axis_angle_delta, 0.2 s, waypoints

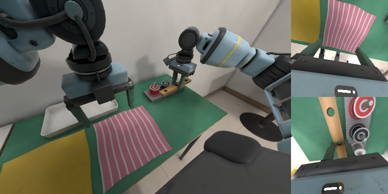R 509 -402 859, 0 1 -100, 100 8 0, 31. L 429 -50 938, 0 0 -100, 0 -100 0, 110. Base. Camera 235 -43 1147, 64 -39 -67, -52 -85 0

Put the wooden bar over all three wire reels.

right position: 1.6 0.3 2.4; rotation: 0.00 0.00 -1.00 4.5; gripper: 0.0
left position: 0.0 0.0 0.0
